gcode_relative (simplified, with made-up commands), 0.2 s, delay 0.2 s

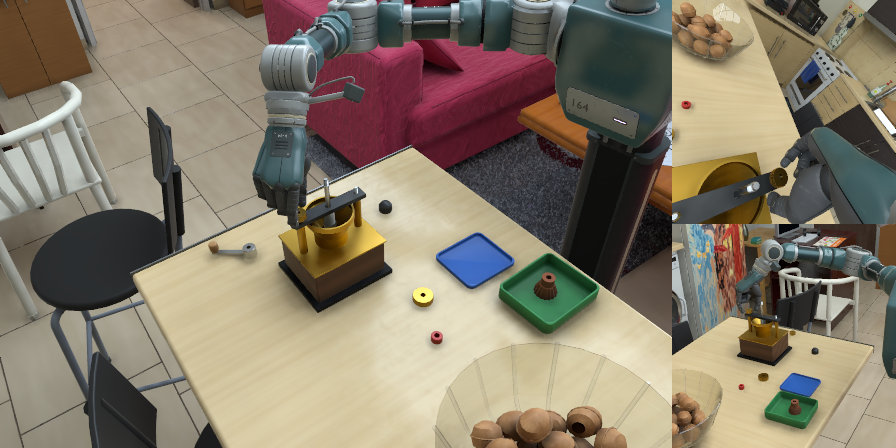R 622 -192 171, -2 -1 -100, 78 62 -2, 21, tips 15 22 124, 15 72 125, 6 43 73, -10 39 64, -21 39 59. Camera 1013 424 796, -45 -59 -67, -76 65 -7

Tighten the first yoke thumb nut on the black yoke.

G91 G1 X0.1 Y1.1 Z-1.3 A0.5 B-0.2 C20.0 S11.9
M100 (thumb) -0.5 3.4 0.6
M100 (index) -0.4 -3.6 0.6
